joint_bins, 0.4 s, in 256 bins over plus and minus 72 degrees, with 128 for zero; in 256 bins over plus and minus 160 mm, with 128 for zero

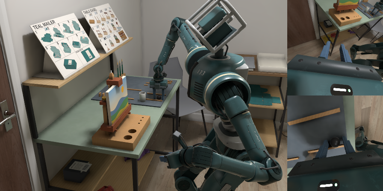R joints -21 126 -42 111 -54 23 100, 248 -532 24, -1 -1 -100, -93 36 0, 46. L joints -27 40 50 120 -70 90 122, 312 357 167, 44 -76 -48, -87 -50 -1, 32. Torso joints 371. Base. Camera 441 1317 835, -5 -92 -39, -100 6 -3

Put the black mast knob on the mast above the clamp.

128 128 128 128 128 129 128 4 128 128 128 128 128 128 128 74 128 128 128 128
